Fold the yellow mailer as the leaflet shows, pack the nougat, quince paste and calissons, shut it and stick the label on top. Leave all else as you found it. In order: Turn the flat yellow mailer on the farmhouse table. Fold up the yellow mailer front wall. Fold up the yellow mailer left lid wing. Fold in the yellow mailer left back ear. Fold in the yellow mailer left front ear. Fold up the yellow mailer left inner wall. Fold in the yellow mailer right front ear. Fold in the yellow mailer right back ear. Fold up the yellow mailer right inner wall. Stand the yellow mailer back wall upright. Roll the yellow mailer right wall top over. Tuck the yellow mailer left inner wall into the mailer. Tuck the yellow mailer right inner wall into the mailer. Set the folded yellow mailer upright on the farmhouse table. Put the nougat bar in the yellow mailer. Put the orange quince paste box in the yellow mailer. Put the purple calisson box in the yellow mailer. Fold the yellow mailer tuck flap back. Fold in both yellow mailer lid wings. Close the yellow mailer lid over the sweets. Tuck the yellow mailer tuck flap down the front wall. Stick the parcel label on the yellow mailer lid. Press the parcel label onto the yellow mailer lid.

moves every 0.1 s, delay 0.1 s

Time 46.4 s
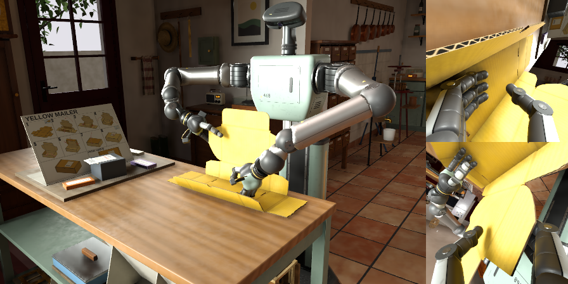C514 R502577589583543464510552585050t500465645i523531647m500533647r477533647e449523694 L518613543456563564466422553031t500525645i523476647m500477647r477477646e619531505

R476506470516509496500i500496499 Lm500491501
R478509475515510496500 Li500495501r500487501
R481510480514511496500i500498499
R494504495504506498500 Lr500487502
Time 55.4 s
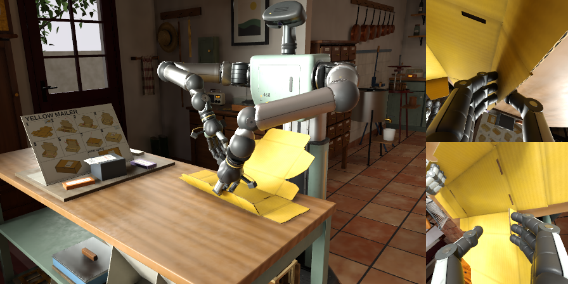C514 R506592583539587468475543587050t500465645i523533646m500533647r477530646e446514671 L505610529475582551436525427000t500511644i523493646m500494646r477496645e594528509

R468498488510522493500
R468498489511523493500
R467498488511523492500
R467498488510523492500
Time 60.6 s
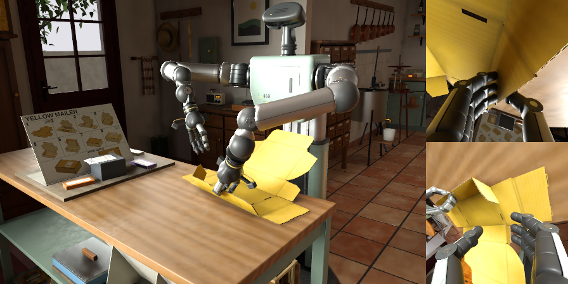C514 R487585588531588464473544585050t500465645i523533647m500533647r477533646e448514686 L505610529475582551436525427000t500511645i523493646m500495646r477496644e594528508

R489510519494484507500
R484519522497490504500
R480527525499495502500
R482533523499498501500 Li500504500
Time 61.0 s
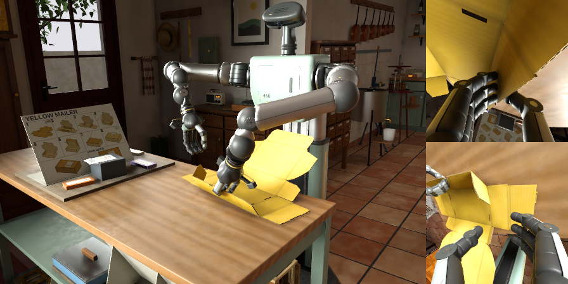C514 R482590596530588464445547569050t500465645i523533647m500533647r477533646e450516696 L505610529475582551436525427000t500511645i523493646m500495646r477496644e594527509

R486536518
R493537510
R500534502
R503525498
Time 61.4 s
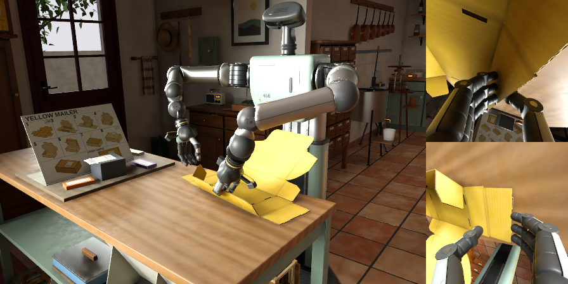C514 R475606604530588464443547568050t500465645i523533647m500533647r477533646e452522702 L505610529475582551436525427000t500511645i523493647m500495646r477496644e594527509

R503515498
R502507500
R502502501i500502500
Rm500502501r500501501
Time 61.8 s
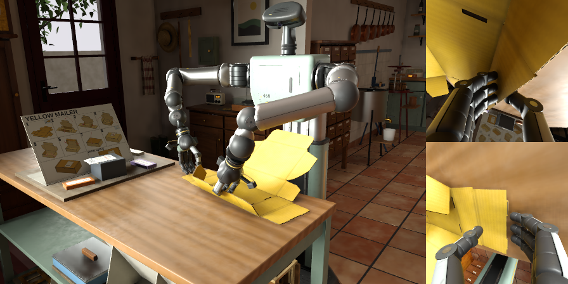C514 R476613604530588464443547568048t500465645i523531646m500531646r477532646e451524700 L505610529475582551436525427000t500511645i523493647m500495646r477496644e594527509

Rr500502501
Ri500504501m500503501 L501500501
R505501504500502499500m500504501 L503495502498499503500
R507500506500503499500i500504501r500503501 L504489504495499506500
R508500505i500505501 L506485505494499508500
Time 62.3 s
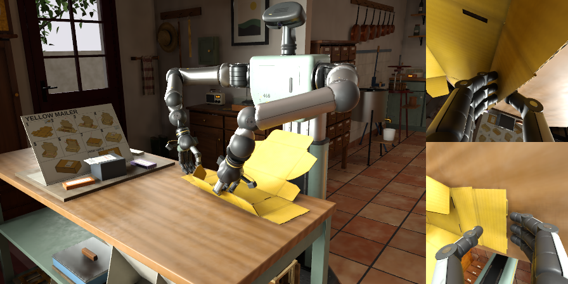C514 R476613604529588463444547568048t500465645i523531646m500531646r477532646e452524701 L505609529474583550436524427000t500511645i523493647m500495646r477496644e596527508

R507500500500501500500m500504501r500503501 L506485504495500508500i500506497
R507500496m500504500 L504491502
R508501494r500502501
R507499494499500498500i500502500r500500501
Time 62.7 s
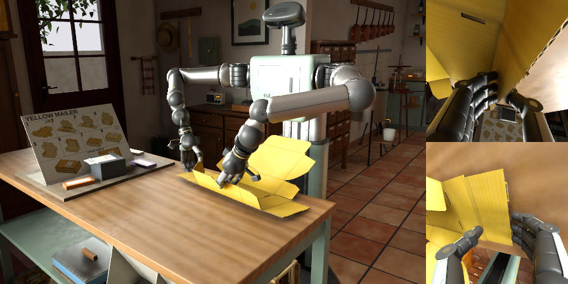C514 R478613604528589463445546569051t500465645i523534647m500534647r477535647e452524701 L507604530466583544434512426000t500511644i523493647m500495646r477497644e605526506

R505496496 L500500501500500501500
R504493497497501498500i500499500m500498500r500496501
R504490498496501497500i500498500m500497500 L500500502
R504486497495500496500i500497500m500496500r500492500 L499504501502499498500
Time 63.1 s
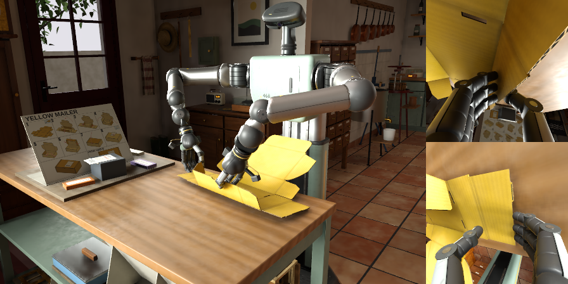C514 R479611603530588462446548569053t500465645i523536647m500536647r477539648e452524701 L507604529465583544434512426000t500511644i523493646m500495646r477496644e605526506

R504482495494500496500i500496499r500491499 L498509500504499495500i500504499
R507478492493500495500r500489499 L496511500505500494500
R509476490492500494500 L497511499505500495500
R510478489492500493500r500499499 L499509498504500496500i500506498
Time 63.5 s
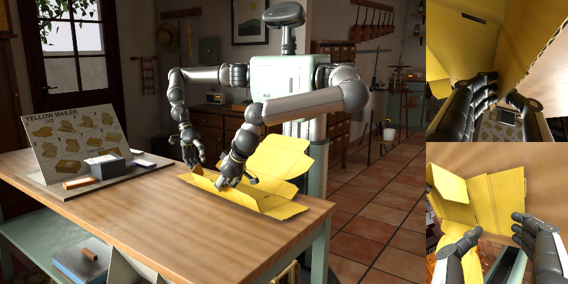C514 R481604601535583456449556565050t500465645i523533646m500533647r477533647e453523705 L506607529470583548435519426000t500511644i523492647m500495646r477497644e600527507

R513480487492500493500m500501500r500502500 L500506499503500497500
R515483484492501493500r500503500 Li500508497r500510495
R512487486492501494500i500500501
R497495505496500497500
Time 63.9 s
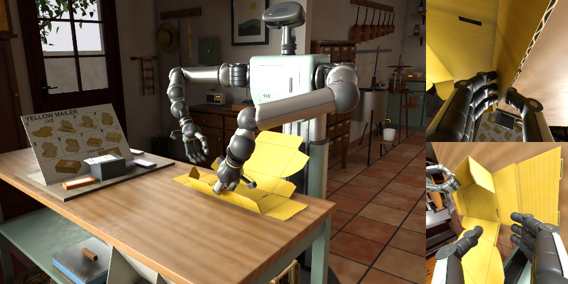C514 R486596594543573446455569557050t500465645i523533646m500533647r477532647e454523707 L505609529474582551436526427000t500510644i523491647m500495646r477497643e595528508

R481502525500500500500
R477511530502500501500
R481520525
R487531517
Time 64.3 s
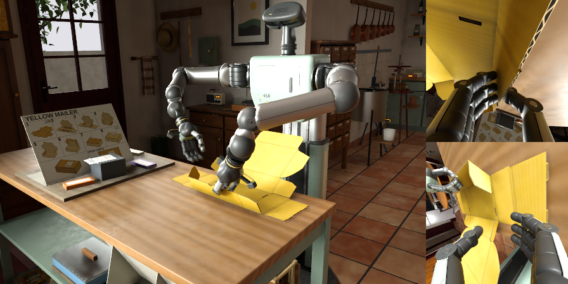C514 R480597602544571444457571556050t500465645i523533647m500533647r477532647e459524714 L505609529474582551436526427000t500510644i523491647m500495646r477497643e595528508

R493536510
R497524505499500500500
R500507501
hold
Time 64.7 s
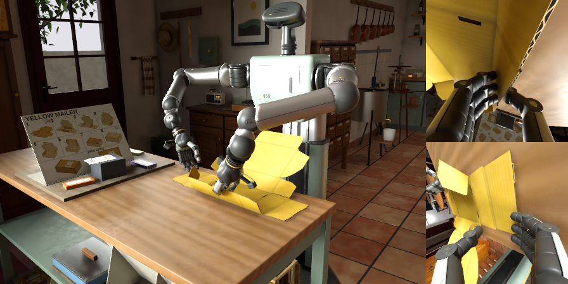C514 R476609607544571444457571556050t500465645i523533647m500533647r477533647e459525715 L505610529474582551436526427000t500510644i523491647m500494646r477497643e595528508

hold
hold
R492502488500495500500t500502500i500497500m500498500r500498500e487498479
R484505476500490500500t500505500i500494500m500495500r500495500
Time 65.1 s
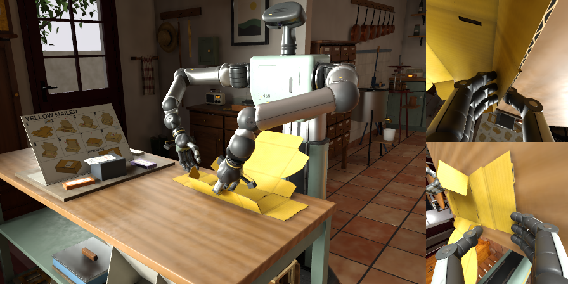C514 R476609607544570444457571555050t500465645i523533647m500533647r477533647e459526715 L505610529474582551436526427000t500510644i523491647m500495646r477497643e595528508

R489504472500491501500m500491500
R503502475501494501500t500505500i500494500m500495500r500495500
R513491480501497502500t500505500i500495500m500495500r500495500 Li500510496r500509496
R518480482502499503500t500506500m500496500r500495500
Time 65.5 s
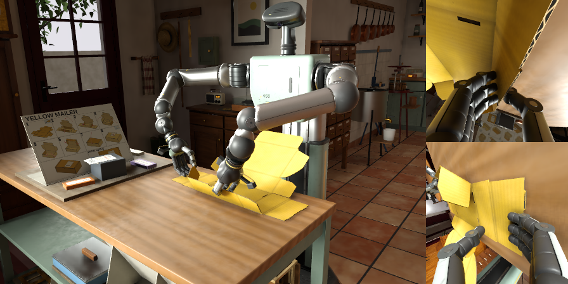C514 R472611598550571450451571550041t500469645i523528647m500527647r477528647e451525700 L505610528474582552436526427000t500510644i523491647m500494646r477498643e595528508

R521472483504500504500t500503499i500498499m500498499r500498499
R522468481505500506500t500509498i500494499m500495499r500495499
R524471478506500507500t500501500i500499500m500499500r500499500
R527475475507500507500t500505499i500497500m500497500r500497500
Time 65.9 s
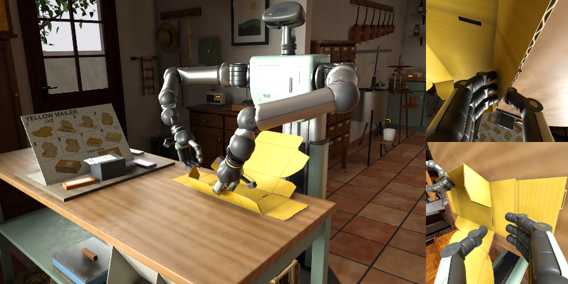C514 R480601588546576455445565553031t500475645i523523646m500523646r477523646e449522693 L505610529474582551436526427000t500510644i523491647m500494646r477497644e595528508

R530480473507500508500t500499501i500502501m500501501r500501501e494483449
R532484471507500508500i500502500r500501500e495480444
R533491471507500508500t500498501i500502500
R533499471506500507500m500501500 L502502501
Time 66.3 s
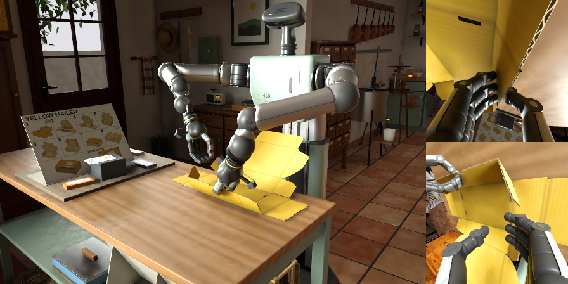C514 R492592576537585464439552560028t500477645i523522647m500522647r477522647e446515673 L505610529474582552436526427000t500510644i523491647m500494646r477498644e595528508

R531506472505500506500
R527506477504500504500
R507489495500500501500
R485469515497500498500
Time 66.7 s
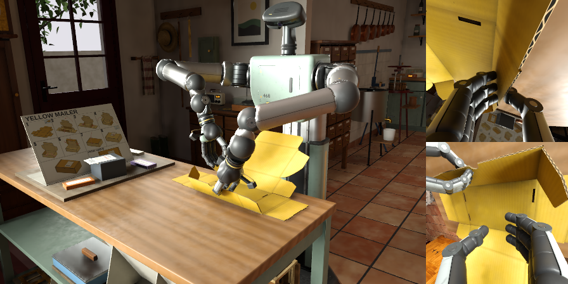C514 R505594564530591471435541564029t500476645i523523647m500523647r477523646e448512648 L505610529474582552436526427000t500510644i523491647m500494646r477498644e595528508

R474460526496500496500e493486550
R472461528496500495500
R473467525498501495500
R474473520500504495500
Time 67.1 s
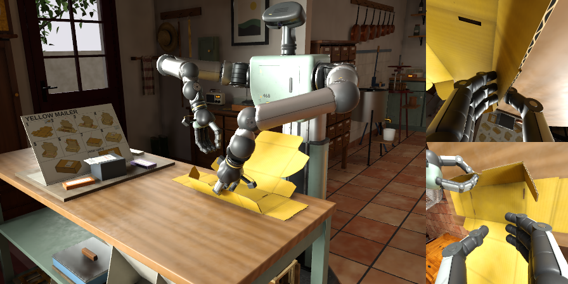C514 R496579573534588466437548562030t500476645i523523647m500523647r477523646e447507667 L505610529474582551436526427000t500510644i523491647m500495646r477498644e595528508

R482487508505510494500
R490498496510516492500
R495506489513520491500
R496508487514522491500
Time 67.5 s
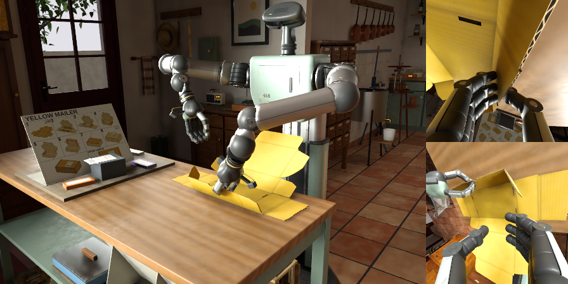C514 R487572577538586467452549573030t500476645i523523647m500523647r477523646e447507675 L505610529474582551436526427000t500510644i523491647m500495646r477498644e595528508

R497508487514522491500
R497508487514522491500
R496508487514522491500e501500479
R496508487514522491500e501502480
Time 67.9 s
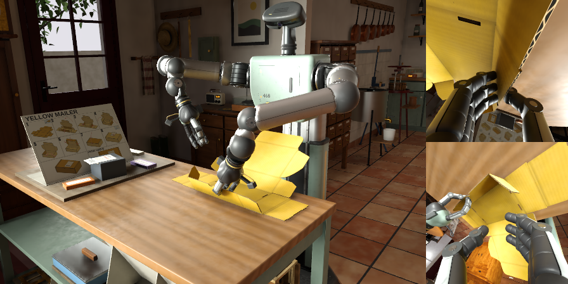C514 R485576571541587472487536592030t500476645i523523647m500523647r477523646e446508666 L505610529474582552436526427000t500510644i523491647m500494646r477498644e595528508

R496507487513522492500
R497508487514522491500 Li500511495r500508496
R496508488514522491500
R496508487514522491500
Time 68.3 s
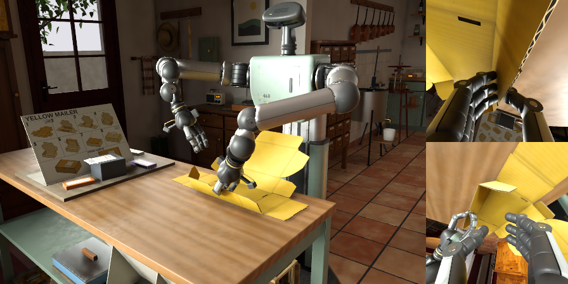C514 R483579566545586476523515596030t500476645i523523647m500523647r477523646e447510658 L505610529474582552436526427000t500510644i523491647m500494646r477498644e595528508

R496508487514522491500
R496509487513522491500
R498511486512521492500
R500514483511517493500
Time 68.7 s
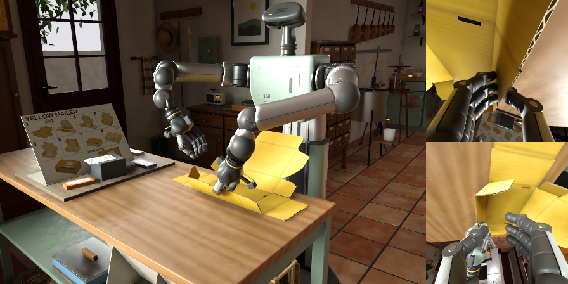C514 R481583560550584478555489583030t500476645i523523647m500523647r477523646e447514651 L505610529474582552436526427000t500510644i523491647m500494646r477498644e595528508

R503521476507511496500
R508529471503506498500
R513532474
R516532481
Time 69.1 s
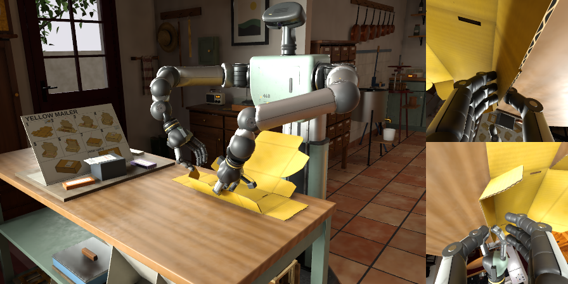C514 R481593549553582478567476570030t500476645i523523647m500523647r477523646e450520640 L505610529474582552436526427000t500510644i523491647m500494646r477498644e595528508

R519531488
R519529492
R512517496
hold
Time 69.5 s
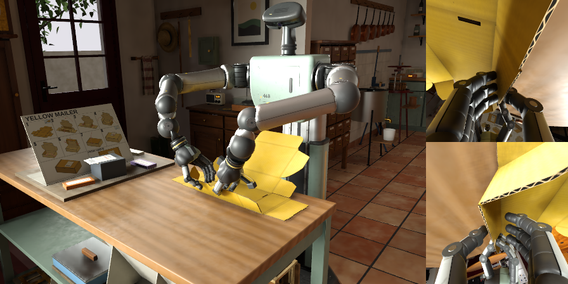C514 R489607542553582478567475570030t500476645i523523647m500523647r477523646e453528632 L505610529474582552436526427000t500510644i523491647m500494646r477498644e595528508

hold
hold
hold
hold
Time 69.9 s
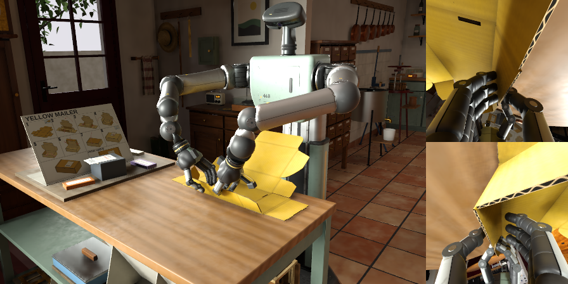C514 R489608542552582478568476570030t500476645i523523647m500523647r477523646e454529632 L505610529474582552436526427000t500510644i523491647m500494646r477498644e595528508

hold
R500499501
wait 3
R492486505t500497500i500503500m500503500r500503500e497489501
R484472509t500493500i500507500m500506500r500507500
R481465513t500490500i500510500m500509500r500510500
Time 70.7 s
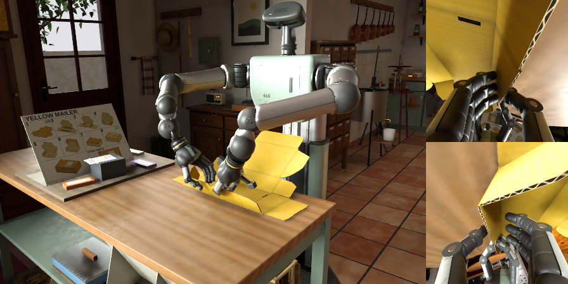C514 R487604543552582477568476570032t500475645i523524647m500524647r477524646e453527633 L505610529474582552436526427000t500510644i523491647m500494646r477498644e595528508

R484466518m500508500
R487465525500499501500
R492468531499496502500
R495476529495490504500
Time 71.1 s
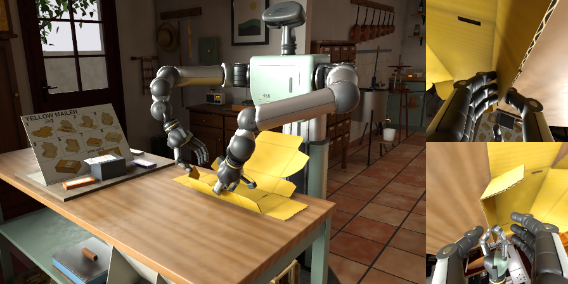C514 R480589553552583477567477570049t500466645i523533647m500533647r477533646e449519642 L505610529474582552436526427000t500510644i523491647m500494646r477498644e595528508

R497486525491484506500 Lm500513493r500507497
R498494521489480508500
R499498520488477509500
R500499520487476509500
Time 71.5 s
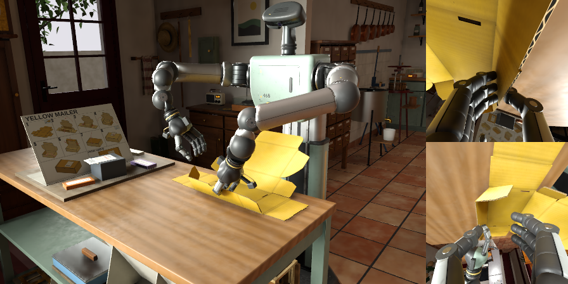C514 R479584563548585478549495587050t500466645i523533647m500533647r477533646e447514653 L505610529474582552436526427000t500510644i523491647m500494646r477497644e595528508

R500499520487477509500
R500498520487477509500e498492519
R500499520487477510500
R499499519486477510500
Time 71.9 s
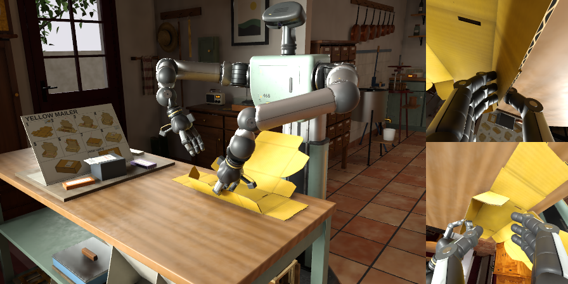C514 R479584572543587477514518597050t500466645i523533647m500533647r477533646e446511662 L505610529474582552436526427000t500510644i523491647m500494646r477497644e595528508

R500499519487477509500
R500499520487477509500
R500499520487477510500
R500499520487477510500
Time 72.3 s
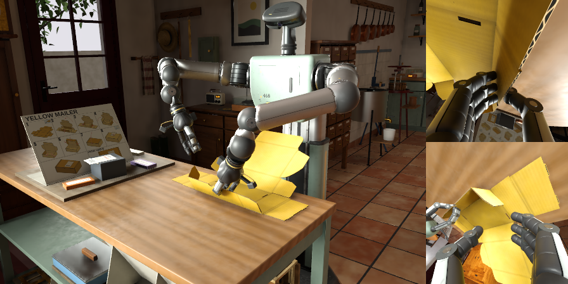C514 R478584580538589473476537590050t500466645i523533647m500533647r477533646e446510672 L505610529474582552436526427000t500510644i523491647m500494646r477497644e595528508

R499499520487478509500
R496503521488480508500
R492509522490483507500 L502501501499500500500
R486518523494488504500 L503498502497500501500
